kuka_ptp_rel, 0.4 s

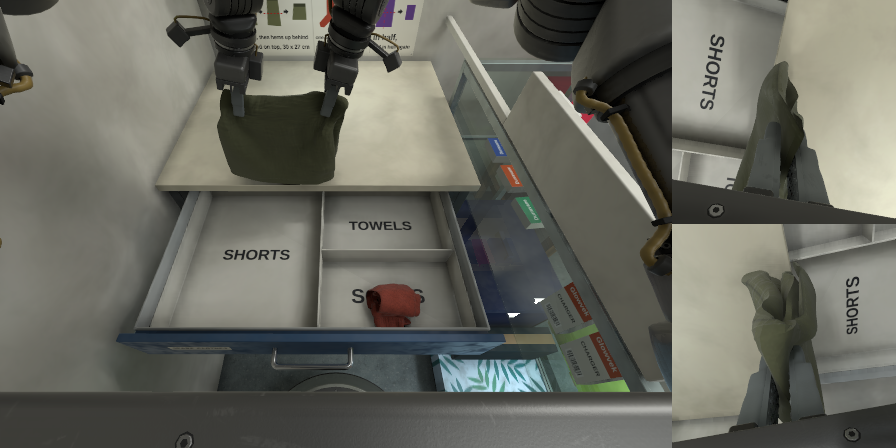R joints 113 -4 -113 55 -64 36 66, 651 20 367, 9 29 -95, -100 0 -9, 10. L joints 121 2 -133 64 -76 34 -126, 649 197 367, 9 22 -97, 100 0 9, 7. Torso joints 671. Base. Head 0 54. Camera 123 0 696, 58 0 -81, 0 -100 0

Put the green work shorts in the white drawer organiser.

R: PTP_REL {A1 0.31, A2 -0.86, A3 0.59, A4 -0.49, A5 -0.30, A6 0.25, A7 0.59}
R: GRIP(5.7)
L: PTP_REL {A1 0.79, A2 0.34, A3 -0.48, A4 0.67, A5 -0.86, A6 0.15, A7 -0.47}
L: GRIP(4.3)
